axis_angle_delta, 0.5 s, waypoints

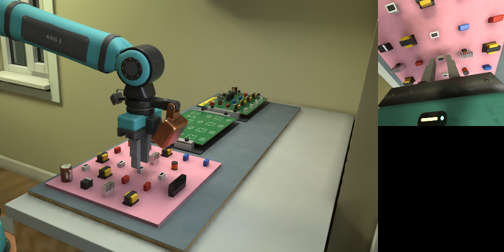R 641 9 52, 0 1 -100, 15 99 0, 27. Camera 975 -674 409, -29 90 -33, 95 32 5

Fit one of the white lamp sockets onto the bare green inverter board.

position: 0.0 0.0 -1.5
